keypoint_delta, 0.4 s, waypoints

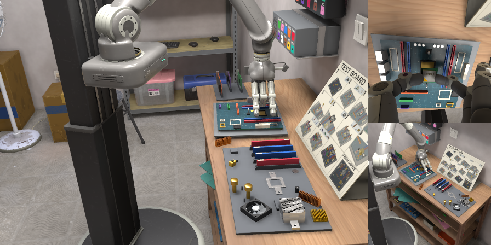R 259 641 1383, -1 100 -6, -4 -6 -100, 22, tips 0 -25 158, 30 112 167, 0 21 160, -30 112 167. Base. Camera 717, -3 46 89, 100 7 0

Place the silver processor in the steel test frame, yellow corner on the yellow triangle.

R500507500501499497502500506t500501500i500504497m500498499r500504497 B500500500
